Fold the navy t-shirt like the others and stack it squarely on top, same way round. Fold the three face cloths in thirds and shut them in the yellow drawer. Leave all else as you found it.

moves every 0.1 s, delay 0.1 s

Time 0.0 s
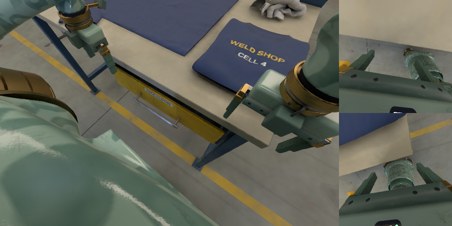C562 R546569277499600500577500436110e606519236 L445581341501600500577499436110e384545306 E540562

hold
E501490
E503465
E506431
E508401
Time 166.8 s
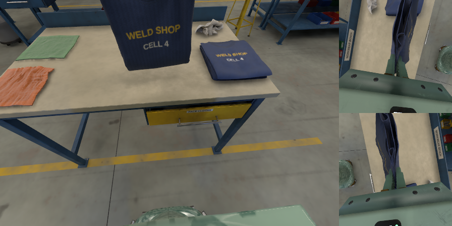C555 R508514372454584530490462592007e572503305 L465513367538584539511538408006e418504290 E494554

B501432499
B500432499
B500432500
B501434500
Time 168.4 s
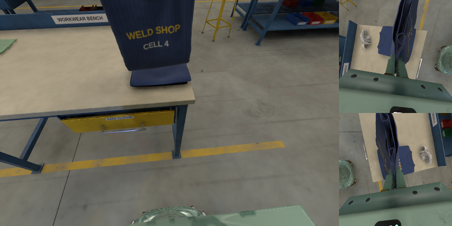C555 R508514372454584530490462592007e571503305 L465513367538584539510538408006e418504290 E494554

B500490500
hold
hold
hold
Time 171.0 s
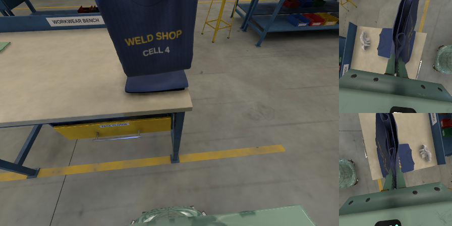C555 R509514362454584530490462592007e581503303 L466513357538584539511538408006e409505287 E494554

R502499485 L501499486 B513499500
R503500486 L502499486 B513499500
R502499485 L502499485 B514499500
R501499484 L501499485 B515499501
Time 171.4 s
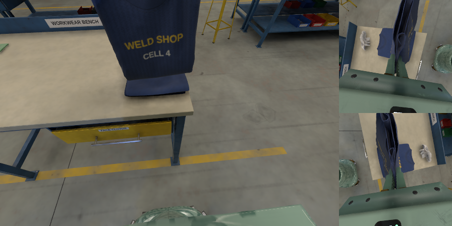C555 R509514356454584530490461592007e585503302 L467513352537584539511538408006e405505285 E494554

R501499484 L501499484 B515500501
R501500485 L501500484 B515500501
R502499483 L500499483 B516499500
R502499482 L501499484 B516499500
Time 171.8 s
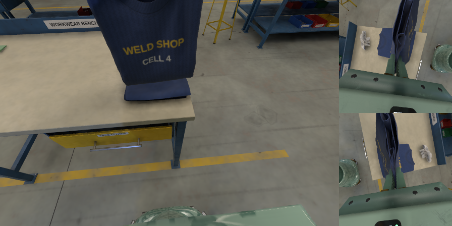C555 R510514349454583530490461592007e590502300 L467513344537584539511538408006e401504282 E494554

R503500483 L502499484499501500500 B516499500
R501500483 L501499483 B517499501
R501499482499501499500 L501499482 B517499501
R502499482 L501499482 B517499501
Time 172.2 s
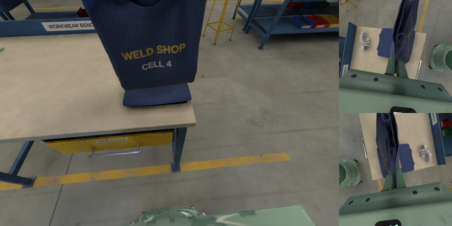C555 R510514343454583530490461592007e593502298 L468513338538584538510538408006e398504279 E494554

R502500482500500500500 L501500482 B517499500
R502499481 L501499482 B518499500
R502500482 L502499483500500500500 B518499501
R502500482e507495493 L501499482 B517499501
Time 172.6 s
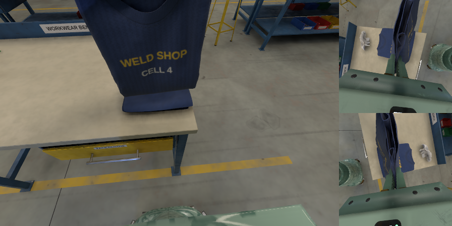C555 R511514335454583530491461592007e596501296 L468513331538584539510538408006e395503276 E494554

R502499482e507494492 L501499482 B517499501
R502498481 L502499481 B517499500
R501500483 L501500483 B517499500
R501500483 L501499483 B517499501
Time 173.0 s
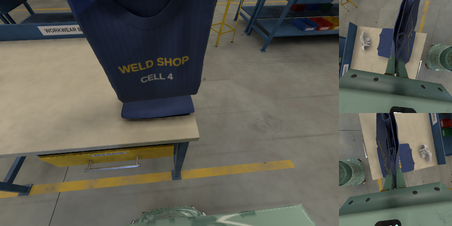C555 R511513327454583530491461592007e600499293 L469512323538584539510538408006e392502273 E494554

R501499482 L501499482 B517499501
R502499482 L501500483 B516499500
R502499483 L501499484500501500500 B516499500
R502499484 L501499484 B516499501
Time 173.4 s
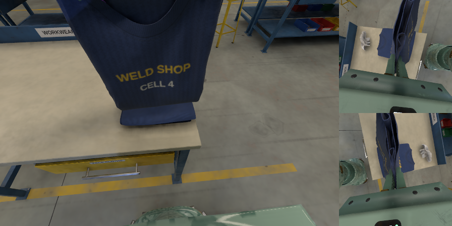C555 R512513320454583530491461592007e602497290 L469512316538584539510538408006e390501270 E494554

R501500484 L501499484 B516499501
R501500484 L500499484 B515500500
R502499485 L501499485 B514500500
R502499485 L501499485 B514499501
